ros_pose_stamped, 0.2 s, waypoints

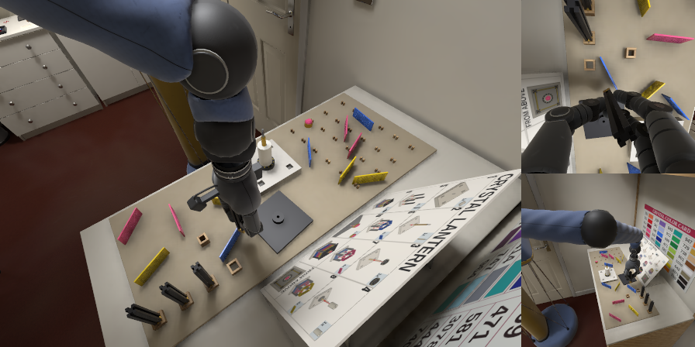R 744 -523 996, -5 -1 -100, -93 36 5, 0, tips 0 -12 176, 15 17 179, -15 2 175. Base. Camera 952 -676 1472, -41 45 -79, 80 60 -7
pose: {position: {x: 0.7445, y: -0.5231, z: 0.9964}, orientation: {x: 0.566, y: -0.824, z: -0.011, w: 0.025}}
gripper: {position: 0.0000}
thumb: {thumb_x: 0.0000, thumb_y: -0.0120, thumb_z: 0.1758}
index: {index_x: 0.0152, index_y: 0.0170, index_z: 0.1790}
middle: {middle_x: -0.0152, middle_y: 0.0018, middle_z: 0.1747}
base: {forward: 0.0000, left: 0.0000, turn_left: 0.000}

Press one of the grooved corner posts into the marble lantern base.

pose: {position: {x: 0.7233, y: -0.4762, z: 0.9967}, orientation: {x: 0.694, y: -0.719, z: -0.010, w: 0.032}}
thumb: {thumb_x: 0.0000, thumb_y: -0.0007, thumb_z: 0.1707}
index: {index_x: 0.0152, index_y: 0.0001, index_z: 0.1721}
middle: {middle_x: -0.0152, middle_y: 0.0000, middle_z: 0.1739}
base: {forward: 0.0000, left: 0.0001, turn_left: 0.000}
